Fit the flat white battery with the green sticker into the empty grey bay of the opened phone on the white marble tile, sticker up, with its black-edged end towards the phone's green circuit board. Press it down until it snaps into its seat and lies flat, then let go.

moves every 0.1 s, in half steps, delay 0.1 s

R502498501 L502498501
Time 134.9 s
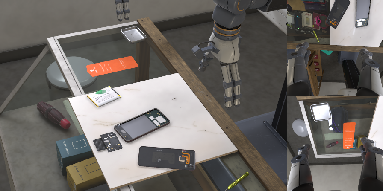C540 R484698594500600500539500408126t500425646i512574647m488574647e507640603 L551685476501600501462499592126t500575645i512426647m488426647e569629491

hold
hold
hold
L502496501
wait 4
L499498504t500499500i500501500m500501500
L481502515499500502500t500491500i500509500m500509500
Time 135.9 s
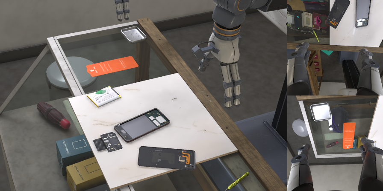C540 R484698594500600500539500408126t500425646i512574647m488574647e507640603 L551685476501600501462499592126t500575645i512426647m488426647e569629492

L457510530499498502500t500488500i500512500m500512500
L429518551498496503500t500489500i500511500m500511500
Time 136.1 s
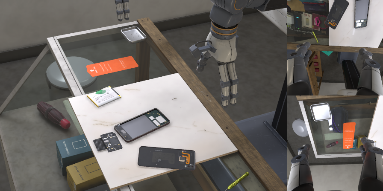C540 R484697594500600500539500408126t500425646i512574647m488574647e507640603 L546686479500600500461500592116t500567646i512434647m488434647e566629494

L408524565496496505500t500492500i500511500m500511500
L397528573496496505500t500493500i500511500m500511500
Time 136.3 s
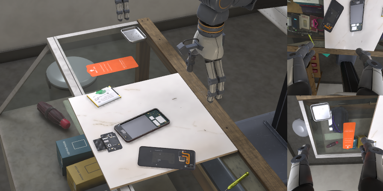C540 R484698594500600500539500408126t500425646i512574647m488574647e507640603 L537689486499600499460500592104t500561646i512440647m488440647e558632500

L396530571496494505500t500494500i500511500m500511500
L398530571495494506500t500494500i500511500m500511500
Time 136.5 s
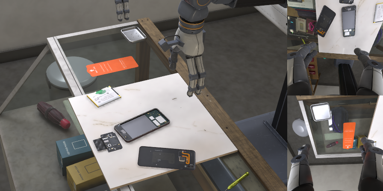C540 R484698594500600500539500408126t500425646i512574647m488574647e507640603 L526692493498600498458501591093t500557646i512448647m488448647e549634506

L398534571495494506500t500494499i500510497m500510497
L400536572494494508500t500493500i500504500m500504500
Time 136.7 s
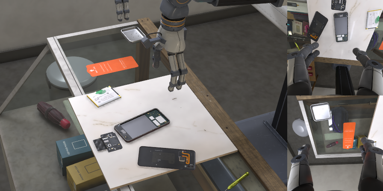C540 R484698594500600500539500408126t500425646i512574647m488574647e507640603 L516696500496600496456502590082t500554646i512454646m488454646e541637513

L398540571494494508500t500492500i500503498m500503498
L402542569496494509500t500497499i500502499m500502499
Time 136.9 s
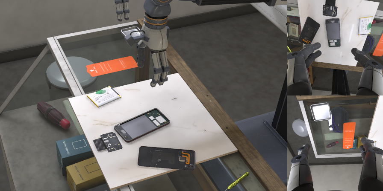C540 R484698594500600500539500408126t500425646i512574647m488574647e507640603 L505700508494600493454503589077t500549646i512456646m488456646e532641520

L404548567496492509500t500494500i500510498m500510498
L408556565494492511500t500499500i500501500m500501500
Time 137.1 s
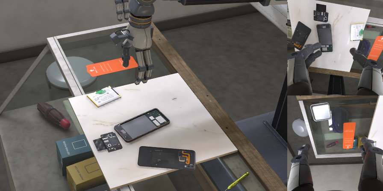C540 R484698594500600500539500408126t500425646i512574647m488574647e507640603 L495705515492599491452504587071t500547645i512459644m488459644e524646527

L412564564492492511500t500497500i500502500m500502500
L427572553492490511500t500484499i500508499m500508499
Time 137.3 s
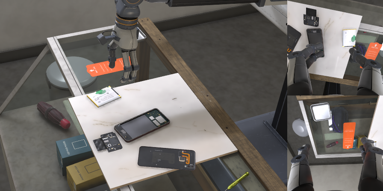C540 R484698594500600500539500408126t500425646i512574647m488574647e507640603 L485712521489599488449504586068t500546646i512460645m488460645e517652534

L443572542493490512500t500498498i500497500m500497500
R503496500 L466564525494490511500
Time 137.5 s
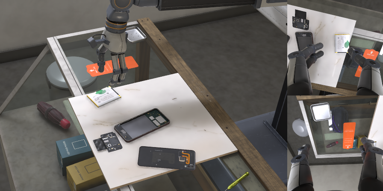C540 R484698594500600500539500408126t500425646i512574647m488574647e507640603 L479720526486598485445505584056t500537645i512464644m488464644e512659539

L485550514496492509500
L496528505
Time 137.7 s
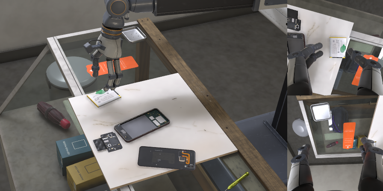C540 R484697594500600500539500408126t500425646i512574647m488574647e507640603 L477726527484597483443505582067t500543644i512459645m488459645e512664541

L502508501
hold
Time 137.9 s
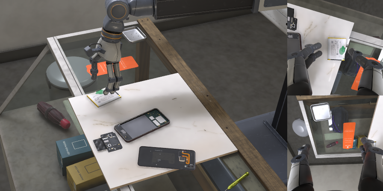C540 R484697594500600500539500408126t500425646i512574647m488574647e507640603 L476728527483597483442504582068t500543644i512458645m488458645e512666542

hold
hold
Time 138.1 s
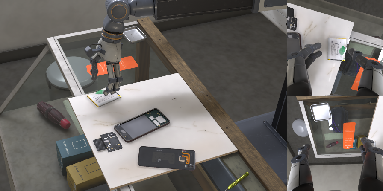C540 R484697594500600500539500408126t500425646i512574647m488574647e507640603 L477728527483597483442504582068t500543644i512458645m488458645e512666542

hold
hold
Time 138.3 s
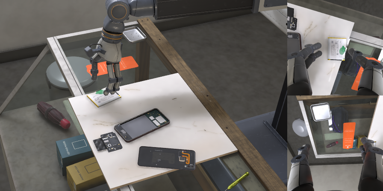C540 R484697594500600500539500408126t500425646i512574647m488574647e507640603 L477728527483597483442504582068t500543644i512458645m488458645e512666542

L503494500
hold
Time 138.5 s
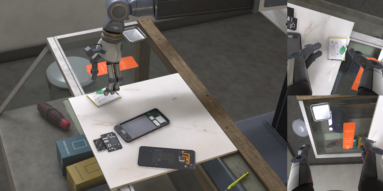C540 R484697594500600500539500408126t500425646i512574647m488574647e507640603 L477727527483597483442504582068t500543644i512458645m488458645e512665542

hold
hold
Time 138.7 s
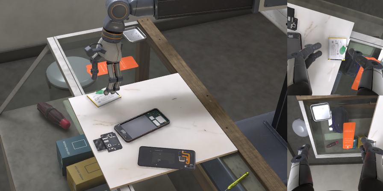C540 R484697594500600500539500408126t500425646i512574647m488574647e507640603 L477727527483597483442504582068t500543644i512458645m488458645e512665542

L502504504
L502512507
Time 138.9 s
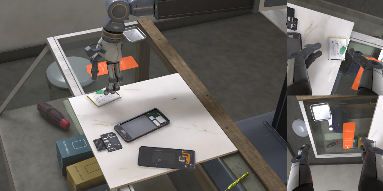C540 R484697594500600500539500408126t500425646i512574647m488574647e507640603 L477728527483597483442504582068t500543644i512458645m488458645e512666542

L502522511499498502500
L500530510
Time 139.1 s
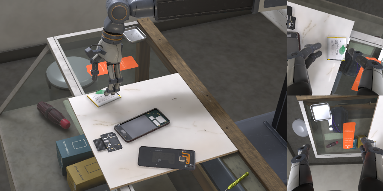C540 R484697594500600500539500408126t500425646i512574647m488574647e507640603 L477730528482597482442504581068t500543644i512458645m488458645e512668543

L501532508
L502528504
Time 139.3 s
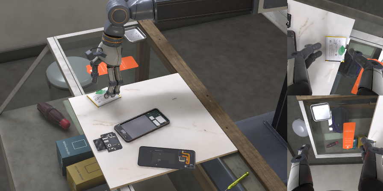C540 R484697594500600500539500408126t500425646i512574647m488574647e507640603 L477734529482597482442504581068t500543644i512458645m488458645e512671544

L502522501
L502514501
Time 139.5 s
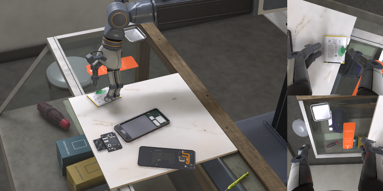C540 R484697594500600500539500408126t500425646i512574647m488574647e507640603 L477737529482597482442504581068t500543644i512458645m488458645e512673544

L502506501
hold
